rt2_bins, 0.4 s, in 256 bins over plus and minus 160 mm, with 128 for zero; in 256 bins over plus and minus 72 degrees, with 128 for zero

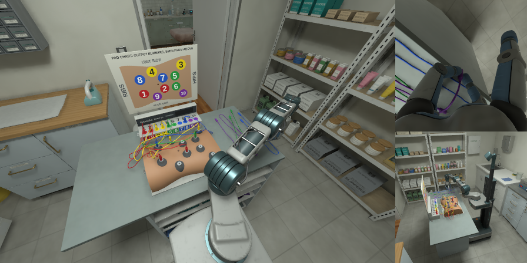R 419 -531 888, 0 9 -100, -100 0 0, 5, tips 0 -11 157, 110 0 149, 0 13 157, -110 0 149. Base. Camera 15 132 1569, 65 -27 -71, -38 -93 0

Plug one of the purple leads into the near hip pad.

0 125 162 174 119 127 144 255 128 124 130 126 128 129 128 133 132 130 128 129 128 128 128
